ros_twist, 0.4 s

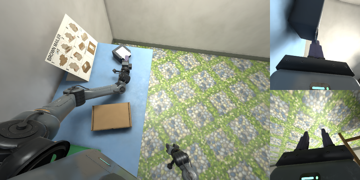R 239 -271 667, 17 3 -98, -14 99 0, 44. L 657 358 878, 89 45 -13, 11 7 99, 1. Base. Camera 209 28 1566, 32 18 -93, 49 -87 0

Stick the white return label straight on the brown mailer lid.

right_twist: {linear: {x: 0.000, y: 0.000, z: 0.000}, angular: {x: 0.00, y: 0.00, z: 0.00}}
right_gripper: {position: 0.044}
left_twist: {linear: {x: 0.000, y: 0.001, z: 0.000}, angular: {x: 0.00, y: 0.00, z: 0.00}}
left_gripper: {position: 0.000}
cmd_vel: {linear: {x: 0.000, y: 0.000}, angular: {z: 0.000}}
